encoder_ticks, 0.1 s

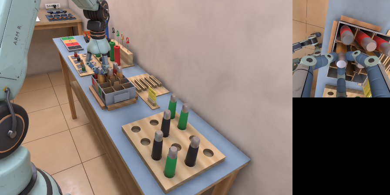R joints -22 18 99 -3 53 62, 436 184 105, -1 2 -100, 79 -61 -2, 18, tips 0 -17 146, 15 9 146, -14 8 146. Torso joints 200. Base. Camera -93 -438 518, 68 47 -57, 60 -80 5
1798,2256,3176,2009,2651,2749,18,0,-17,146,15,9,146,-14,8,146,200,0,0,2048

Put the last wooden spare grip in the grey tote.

1799,2264,3184,2008,2633,2749,4,0,-4,139,-3,-2,135,4,-1,136,200,0,0,2048
